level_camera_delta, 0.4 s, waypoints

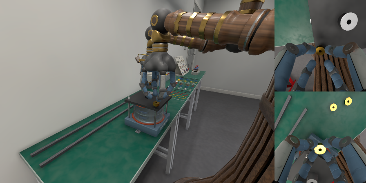R 81 215 763, -1 100 1, 77 1 -64, 24, tips 0 -22 177, 22 0 178, -1 21 178, -22 -1 178. L 88 198 501, 0 100 0, -10 0 100, 39, tips 0 29 179, 29 0 179, 0 -29 179, -29 0 178. Camera 1205, 0 34 94, 100 -1 0

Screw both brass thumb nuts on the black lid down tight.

R463482450500487499485t500507496i488499494m502488494r512501493 L499500499500500500501t500500500i500500500m500500500r500500500
